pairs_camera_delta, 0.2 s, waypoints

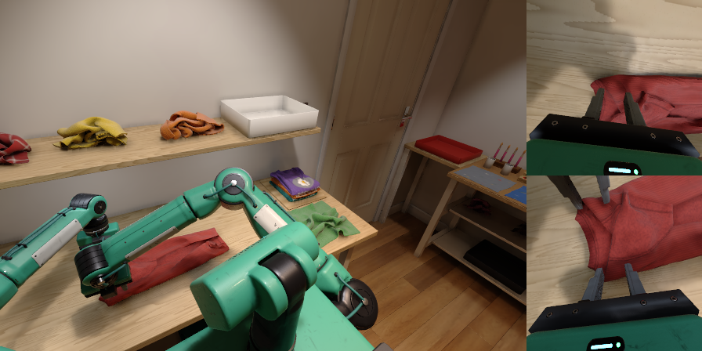R -436 336 778, -20 61 76, 89 -22 41, 37. L -508 277 865, 3 90 43, 88 -22 42, 34. Base. Camera 757, 7 -86 -51

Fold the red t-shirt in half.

R: position x=-1 y=+8 z=+4 | L: position x=+1 y=+9 z=+7 | base forward=+0 left=+0 turn_left=+0.0
